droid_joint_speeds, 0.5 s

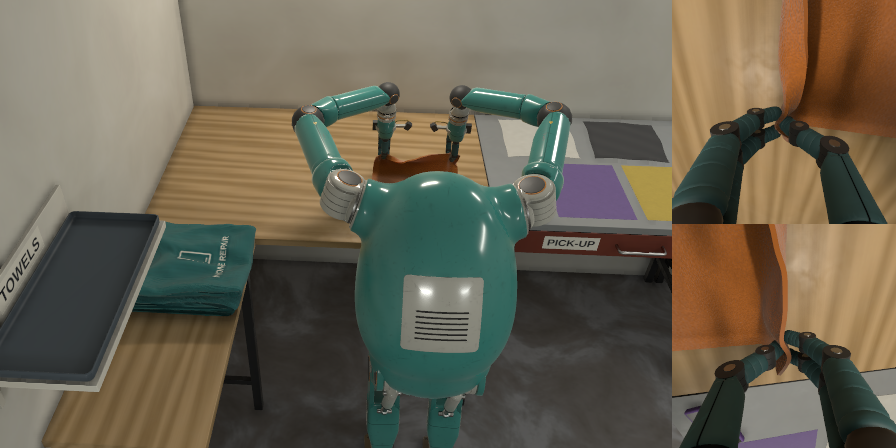R joints 121 50 -89 83 96 -78 58, 601 -101 876, 13 0 -99, 99 1 13, 0, tips 0 -7 146, 12 7 148, -12 5 147. L joints 113 51 -77 82 91 -85 56, 602 123 874, 9 0 -100, -100 0 -9, 0, tips 0 3 145, 12 -10 146, -12 -10 146. Torso joints 385. Base. Camera -1242 187 2074, 77 4 -63, 5 -100 0

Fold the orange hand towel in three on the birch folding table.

[0.06, 0.18, 0.00, 0.47, -0.12, 0.05, 0.32, 1.00, 0.000, 0.000, 0.000, 0.000, 0.000, 0.000, 0.000, 0.000, 0.000, -0.01, 0.13, 0.03, 0.33, -0.03, 0.00, 0.21, 1.00, 0.000, 0.000, 0.000, 0.000, 0.000, 0.000, 0.000, 0.000, 0.000, 0.000, 0.000, 0.000, 0.000]
